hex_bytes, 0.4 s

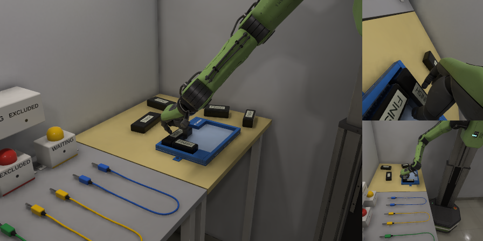R -9 511 1009, 20 90 38, -85 -3 52, 28, tips 15 17 124, 14 77 125, 6 45 64, -10 42 57. Base. Camera 546, 0 42 91, 100 -1 0

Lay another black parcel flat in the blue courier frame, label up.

797800722800800800AA28008008007FF80C8008007F78528017F3842800800800
